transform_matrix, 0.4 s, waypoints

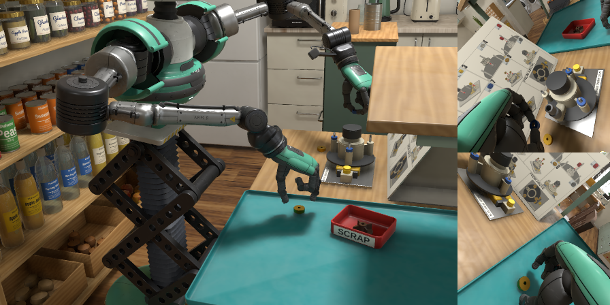R 489 -284 45, 1 -1 -100, 91 41 0, 30, tips 15 16 124, 15 77 126, 6 44 74, -10 40 66, -21 39 59. L 568 88 121, 0 0 -100, -79 61 -1, 4, tips 17 -33 106, 18 -59 108, 7 -45 63, -10 -42 57, -22 -41 51. Base. Camera 685 -1207 558, -33 86 -39, 94 34 -5
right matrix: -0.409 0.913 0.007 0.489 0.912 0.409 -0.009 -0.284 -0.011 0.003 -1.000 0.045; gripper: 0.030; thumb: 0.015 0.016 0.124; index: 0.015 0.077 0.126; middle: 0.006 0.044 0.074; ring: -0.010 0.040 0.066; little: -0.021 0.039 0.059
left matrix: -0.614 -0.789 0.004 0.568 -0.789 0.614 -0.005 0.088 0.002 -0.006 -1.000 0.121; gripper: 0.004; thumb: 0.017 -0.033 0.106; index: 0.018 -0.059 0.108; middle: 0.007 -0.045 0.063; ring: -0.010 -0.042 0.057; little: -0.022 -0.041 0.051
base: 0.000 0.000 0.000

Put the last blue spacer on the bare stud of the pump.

right matrix: -0.409 0.912 0.007 0.490 0.912 0.409 -0.008 -0.284 -0.010 0.003 -1.000 0.044; index: 0.015 0.077 0.125; middle: 0.005 0.044 0.074; ring: -0.010 0.040 0.065; little: -0.021 0.039 0.060
left matrix: -0.625 -0.781 0.003 0.617 -0.781 0.625 -0.001 0.018 -0.001 -0.003 -1.000 0.112; gripper: 0.000; thumb: 0.018 -0.038 0.104; index: 0.019 -0.053 0.105; middle: 0.007 -0.044 0.063; ring: -0.010 -0.043 0.056; little: -0.022 -0.042 0.050
